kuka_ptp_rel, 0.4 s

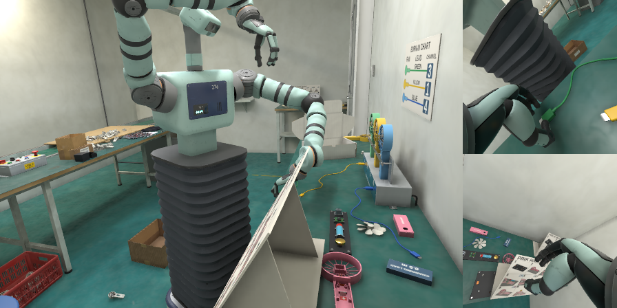R joints 137 53 -92 104 -112 100 -125, 431 -53 513, 0 0 -100, 99 -15 0, 35, tips 12 15 104, 18 63 106, 4 63 105. L joints 66 41 -93 87 -85 74 53, 343 121 19, 0 0 -100, 86 51 0, 16, tips 14 -19 91, 14 -60 92, 5 -37 62. Torso joints 319. Base. Camera 972 -657 485, -74 62 -27, 66 75 -7

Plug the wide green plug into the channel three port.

R: GRIP(35.2)
L: PTP_REL {A1 -1.61, A2 -1.66, A3 -0.50, A4 -2.94, A5 -0.16, A6 -0.78, A7 -1.55}
L: GRIP(16.5)
